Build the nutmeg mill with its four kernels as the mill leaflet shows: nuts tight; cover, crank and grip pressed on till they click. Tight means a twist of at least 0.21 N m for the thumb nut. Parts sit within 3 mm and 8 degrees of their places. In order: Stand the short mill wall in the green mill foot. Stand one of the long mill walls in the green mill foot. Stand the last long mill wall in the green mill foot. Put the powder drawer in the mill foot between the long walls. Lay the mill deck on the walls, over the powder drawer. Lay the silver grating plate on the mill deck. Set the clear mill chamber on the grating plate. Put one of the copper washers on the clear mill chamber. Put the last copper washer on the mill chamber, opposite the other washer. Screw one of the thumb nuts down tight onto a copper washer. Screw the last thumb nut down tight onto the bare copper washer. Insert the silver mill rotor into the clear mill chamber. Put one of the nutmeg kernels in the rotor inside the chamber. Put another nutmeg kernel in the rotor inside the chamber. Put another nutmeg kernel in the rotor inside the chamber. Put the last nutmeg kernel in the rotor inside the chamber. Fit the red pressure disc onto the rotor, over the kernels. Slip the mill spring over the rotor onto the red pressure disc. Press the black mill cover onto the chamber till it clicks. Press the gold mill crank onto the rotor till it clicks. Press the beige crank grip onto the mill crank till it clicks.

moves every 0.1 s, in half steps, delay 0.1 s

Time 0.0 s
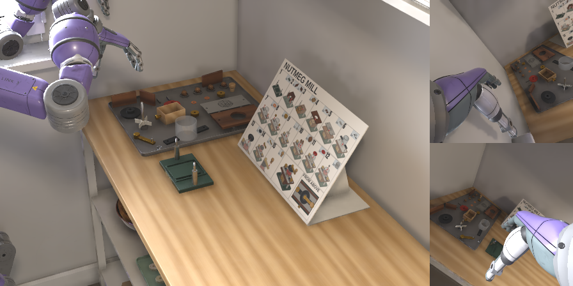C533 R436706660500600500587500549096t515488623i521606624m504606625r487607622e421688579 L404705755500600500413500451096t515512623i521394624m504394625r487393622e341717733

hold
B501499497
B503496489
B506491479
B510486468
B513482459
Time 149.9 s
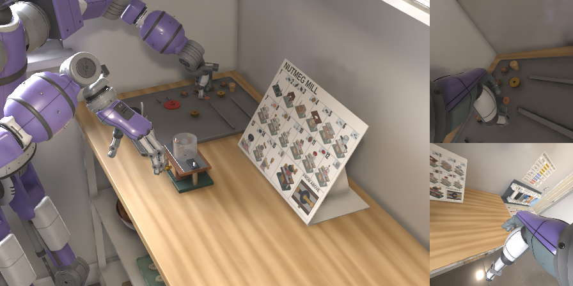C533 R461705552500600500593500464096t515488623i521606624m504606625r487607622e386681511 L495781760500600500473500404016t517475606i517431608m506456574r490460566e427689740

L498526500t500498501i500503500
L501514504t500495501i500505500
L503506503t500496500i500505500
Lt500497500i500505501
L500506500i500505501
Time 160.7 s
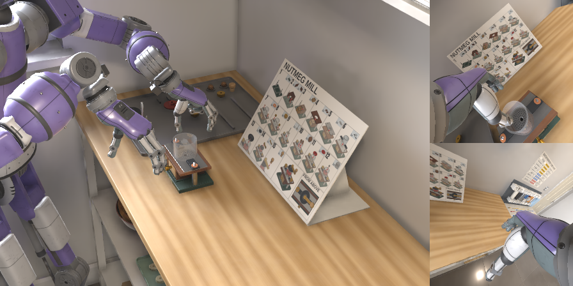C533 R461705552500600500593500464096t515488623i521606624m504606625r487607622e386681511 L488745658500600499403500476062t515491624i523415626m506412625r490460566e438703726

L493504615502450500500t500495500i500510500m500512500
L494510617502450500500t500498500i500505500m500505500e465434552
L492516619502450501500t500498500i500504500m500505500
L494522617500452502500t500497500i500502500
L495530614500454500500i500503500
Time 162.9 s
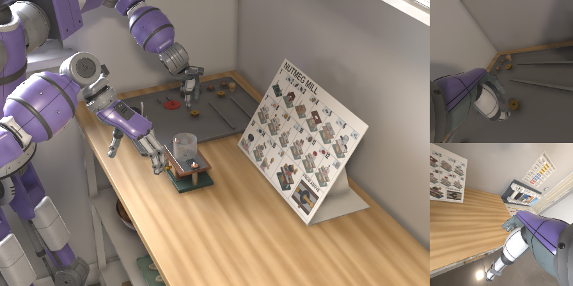C533 R461705552500600500593500464096t515488623i521606624m504606625r487607622e386681511 L485771730500600500473500404038t515480625i524427626m506427625r490460566e426683741

L510530498t500497500i500504500m500503500
L501528498t500491500i500509500m500508500
L500526500t500498500i500501500m500501500
L500516502t500493499i500503499m500503499r500500499
Lt500496500i500505500m501504500r500500501
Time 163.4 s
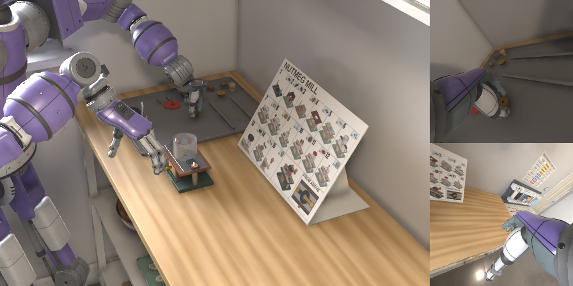C533 R461705552500600500593500464096t515488623i521606624m504606625r487607622e386681511 L486779730500600500473500404028t515475625i524432626m506431625r490460566e426690740

Li500505500r500500501
Lt500501500i500504500m500501500
Lt500495498i500501499m500501499r500500499
Lt501489497i499503499m499503498r500500497
Lt502485496i499504498m500505498
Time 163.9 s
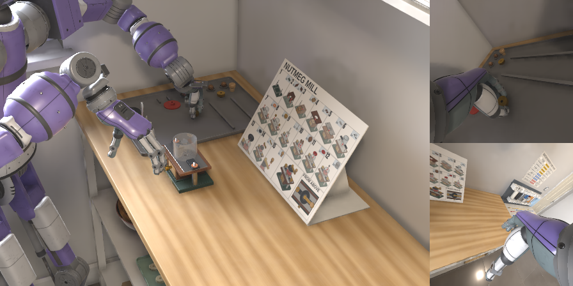C533 R461705552500600500593500464096t515488623i521606624m504606625r487607622e386681511 L486779730500600500473500404022t515471624i524436625m506434625r490460566e426690740

Li499506498m500506498r500500497
Lt501488497i499507498m500507498r500500497
Lr500500497
Lr500500497
Lr500500497
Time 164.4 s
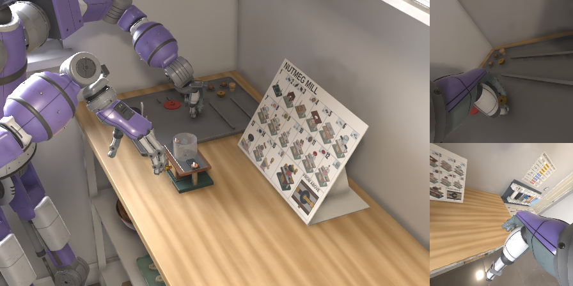C533 R461705552500600500593500464096t515488623i521606624m504606625r487607622e386681511 L486779730500600500473500404020t516470624i524436625m506434625r490460561e426690740

L500498500
L500486500r500499497
L500472500
L500464500
L500462500i499506499r500499499
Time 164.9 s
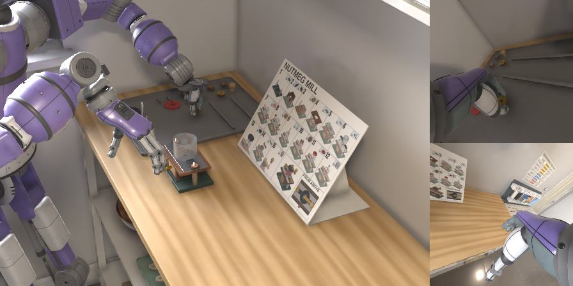C533 R461705552500600500593500464096t515488623i521606624m504606625r487607622e386681511 L486775730500600500473500404020t516470624i524436625m506434625r490459557e426686741

L500476498
L500492500
hold
hold
L495492470500506500500
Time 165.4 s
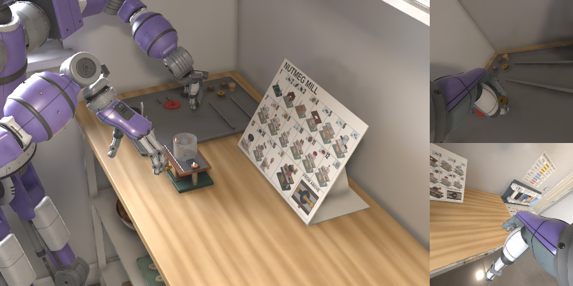C533 R461705552500600500593500464096t515488623i521606624m504606625r487607622e386681511 L486771730500600500473500404020t516470624i524436626m506434625r490458556e426684741

L488486435500510500500
L484480407500514500500
L479476388500516500500
L479474380500518500500e519552475
L478474376500520500500e526562465
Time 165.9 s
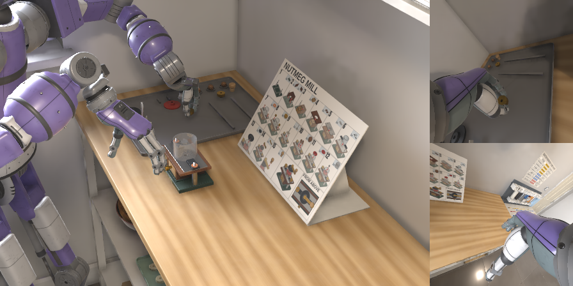C533 R461705552500600500593500464096t515488623i521606624m504606625r487607622e386681511 L482765705500600500461500408020t516470624i524436626m506434625r490458556e428692738

L477474374500520500500t500487497i499506498r499499500e530572454
L476476378500518500500e531574443
L482478393498516500500e533554442
L485484413498514500500e552510450
L485486423498512500500e570470456
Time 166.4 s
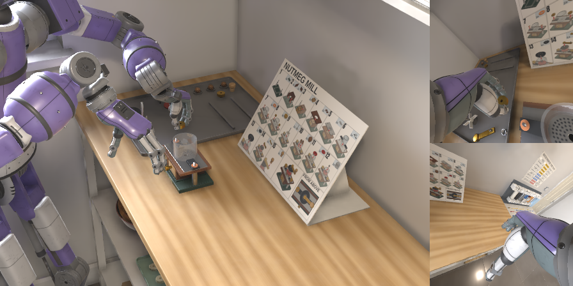C533 R461705552500600500593500464096t515488623i521606624m504606625r487607622e386681511 L476759675501600500446500416020t515470624i524436625m506434625r489457556e438706724

L488486435500510500500e568458457
L492488450500508502500e551464463
L495494472e528480479
hold
hold
